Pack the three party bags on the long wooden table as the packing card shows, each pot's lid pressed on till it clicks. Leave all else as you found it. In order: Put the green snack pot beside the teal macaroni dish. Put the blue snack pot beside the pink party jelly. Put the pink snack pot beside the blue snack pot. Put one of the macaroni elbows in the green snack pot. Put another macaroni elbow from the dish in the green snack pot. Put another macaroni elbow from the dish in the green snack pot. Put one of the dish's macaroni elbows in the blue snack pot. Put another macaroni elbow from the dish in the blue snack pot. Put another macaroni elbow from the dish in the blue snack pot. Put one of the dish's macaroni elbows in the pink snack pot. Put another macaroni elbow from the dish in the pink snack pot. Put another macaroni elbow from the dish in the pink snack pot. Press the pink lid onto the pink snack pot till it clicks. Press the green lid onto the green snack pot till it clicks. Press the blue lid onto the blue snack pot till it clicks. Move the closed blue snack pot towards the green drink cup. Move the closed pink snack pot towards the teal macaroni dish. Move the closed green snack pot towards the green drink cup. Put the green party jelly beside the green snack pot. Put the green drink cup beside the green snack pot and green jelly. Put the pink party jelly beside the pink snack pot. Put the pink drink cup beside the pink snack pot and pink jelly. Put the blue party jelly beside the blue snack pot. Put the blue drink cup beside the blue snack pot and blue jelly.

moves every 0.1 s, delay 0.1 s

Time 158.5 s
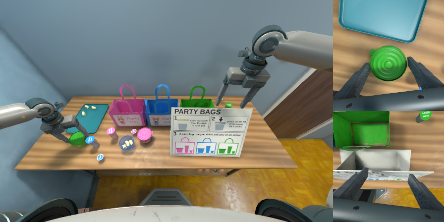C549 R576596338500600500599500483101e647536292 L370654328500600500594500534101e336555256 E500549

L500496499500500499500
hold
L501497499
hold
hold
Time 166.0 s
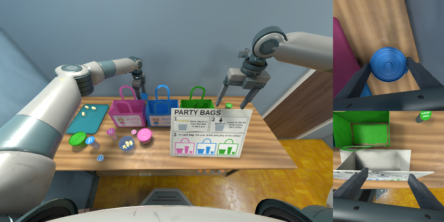C549 R576597337500600500599500483101e647537291 L456644411499600501518499598090e417560336 E500549

L500426494499502500500
L500427494
L499427494500502500500
L500427492500503500500
L501430488500505500500e500462495
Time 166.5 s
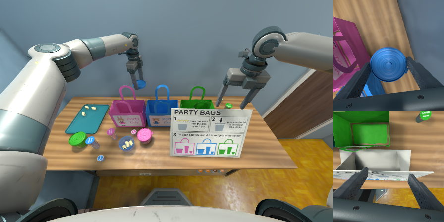C549 R576597337500600500599500483101e647537291 L456613409500600500521500598090e413543335 E500549

L503446475499511500500e489467490
L505465461500517500500
L506482451500522500500
L507491446499524500500
L508496445499525500500
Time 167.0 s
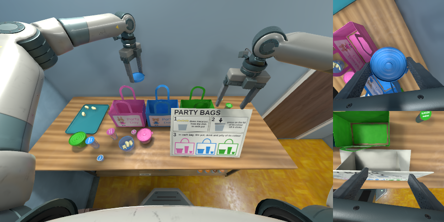C549 R576597337500600500599500483101e647537291 L458596397499600502541499591090e405530331 E500549

L508499445499525501500
L509501445499525501500
L509502446499524501500
L508503446499524500500
L508503446500525500500e483499490
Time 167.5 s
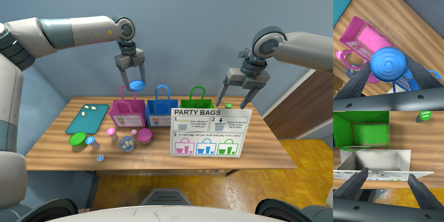C549 R576597338500600500599500483101e647537291 L461595375498600502570500571090e393528325 E500549

L508503445500525500500e485499491
L509504445500525500500e487499492
L509505445499525500500
L509508446499525500500
L509518447500524500500
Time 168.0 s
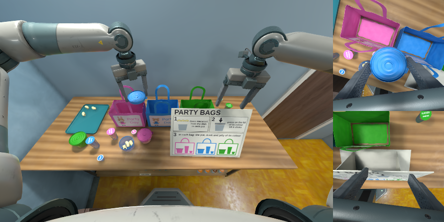C549 R576597338500600500599500483101e647537291 L464597353498600504591500542090e386527321 E500549

L509530449500523500500
L508544452500521500500e499523505
L507552456499520500500e500528507
L506558458499519500500e504534509
L507559459500518499500e505538509
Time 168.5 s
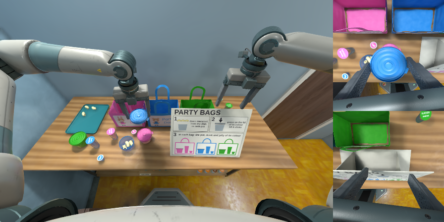C549 R576597338500600500599500483101e647537291 L468613333499600505599501511090e384534322 E500549

L506560460501518499500e507540509
L507558461501517499500
L505549466500515499500
L504538473500511500500
L502523483500507500500
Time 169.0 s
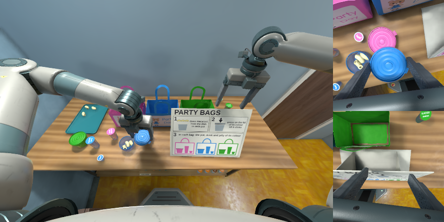C549 R576597338500600500599500483101e647537291 L470637318501600505599500487090e387550326 E500549

hold
hold
hold
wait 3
L499499500
L499500500
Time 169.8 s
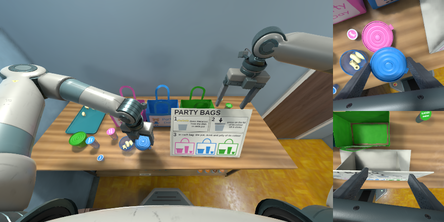C549 R576597338500600500599500483101e647537291 L471641315501600505598500482090e389555326 E500549

hold
hold
hold
L488501501501500500500
L475503502503500499500
L457506504505500499500
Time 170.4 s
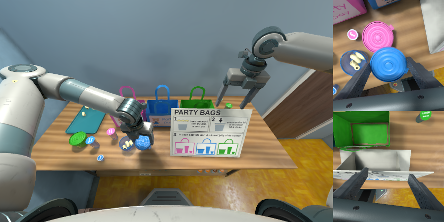C549 R576597338500600500599500483101e647537291 L470641315501600505598500482090e388555326 E500549

L444507505506500499500e441500457
L441508506507500499500e440499451
L446509505506500499500
L461511503
L476514501503500500500
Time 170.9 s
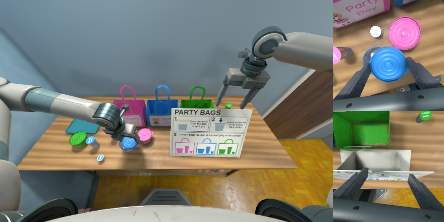C549 R576597338500600500599500483101e647537291 L450645318503599513598499482090e366556309 E500549

L489515501
L496515501
L500511504
L501505506499500500500
L501502506496500501500
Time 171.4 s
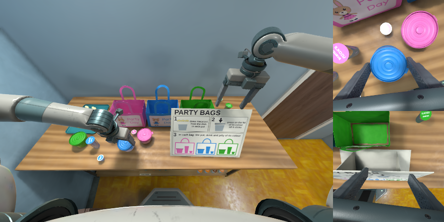C549 R576598338500600500599500483101e647537292 L443651319503599515598500482090e360559303 E500549

L501502503492500501500
L501503501489500502500
L501504500488500502500
L500503499491500501500
L500503498
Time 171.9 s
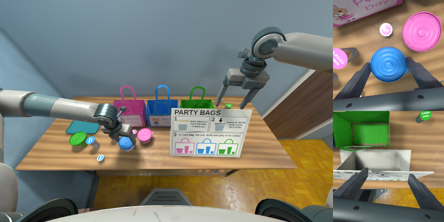C549 R576597338500600500599500483101e647537292 L444652321501600505598500482090e363558307 E500549

hold
hold
hold
hold
hold
hold
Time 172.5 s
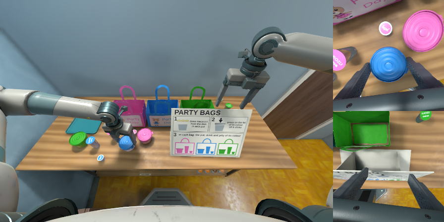C549 R576597338500600500599500483101e647537291 L444653321501600500598499482090e364558308 E500549

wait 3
L500502498500500501500
L500505498
L500508498
L500508499
hold
hold
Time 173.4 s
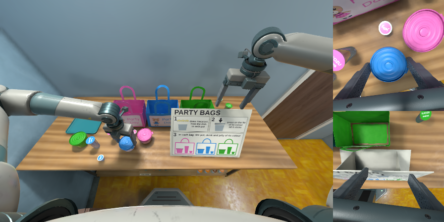C549 R576598338500600500599500483101e647537292 L444655321499600500598501482090e365559309 E500549

L500507498
hold
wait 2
L499495498
L499482498e499488499
L499462499e497475498
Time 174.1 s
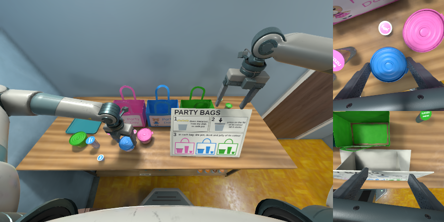C549 R576598338500600500599500483101e647537292 L444654321500600500598500482090e365559308 E500549

L500444499e496464496
L501435500e496460495
L503432501e500460496
L506433506499501501500e504460500
L510434511499502500500e508461502
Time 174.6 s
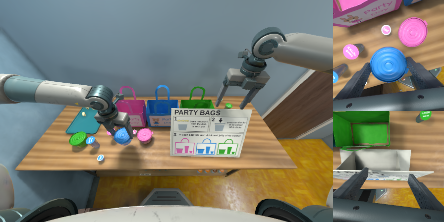C549 R576597338500600500599500483101e647537292 L444631321500600501598500482090e363546306 E500549

L514434514499503500500e513460505
L515435516
L516435516500503500500
L516436516
L518439519500503500500e521467508
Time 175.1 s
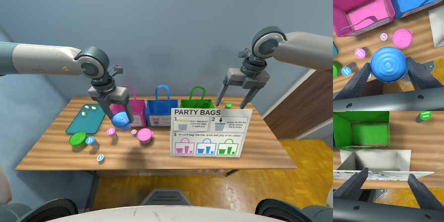C549 R576597338500600500599500483101e647537291 L450603327500600500598500479090e367529307 E500549

L522446523500504500500e528470513
L530461533500505500500e535478521
L538477541500506500500e542488529
L543488547500507500500e549495534
L545493549500508500500e551497533
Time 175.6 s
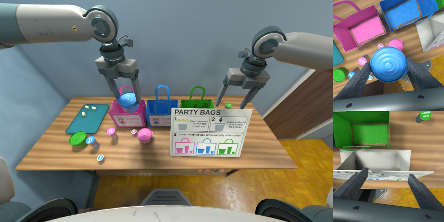C549 R576597338500600500599500483101e647537292 L462585340500600499596500472090e379518313 E500549

L545496550501508500500
L545497549501508500500
L544499549502507499500
L541503546501507499500
L531511536501506499500
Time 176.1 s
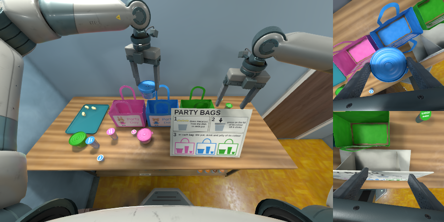C549 R576597338500600500599500483101e647537291 L481584361499600498592500462090e402518326 E500549

L520518524
L509516512
hold
hold
L499500499501500500500
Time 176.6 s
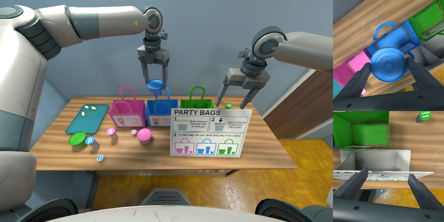C549 R576597337500600500599500483101e647537291 L489589369500600498591499458090e412522331 E500549

hold
hold
L499511499
L499523498e500511503
L498540498
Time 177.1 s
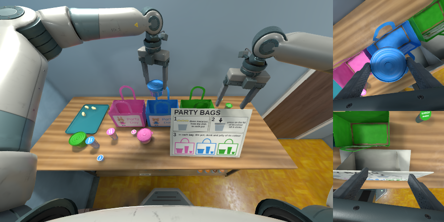C549 R576597338500600500599500483101e647537291 L489591369500600499591500458090e412523331 E500549

L498551498
L499559499
L499561499501500500500
L499561499e503534507
L499561498e504532506
